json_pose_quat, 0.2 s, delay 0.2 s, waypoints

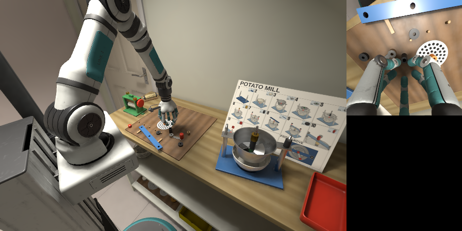R 478 209 1097, 1 0 -100, 90 44 1, 36, tips 0 -26 147, 25 -8 147, 15 21 147, -15 21 146, -25 -8 147. Base. Camera 96 -456 1650, 44 70 -56, 81 -58 -10
{"arm": {"position": [0.478, 0.209, 1.097], "rotation": [0.002, 0.530, 0.848, 0.002], "gripper": 0.036, "thumb": [0.000, -0.026, 0.147], "index": [0.025, -0.008, 0.147], "middle": [0.015, 0.021, 0.147], "ring": [-0.015, 0.021, 0.146], "little": [-0.025, -0.008, 0.147]}, "base": [0.000, 0.000, 0.000]}

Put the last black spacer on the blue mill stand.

{"arm": {"position": [0.478, 0.210, 1.092]}}
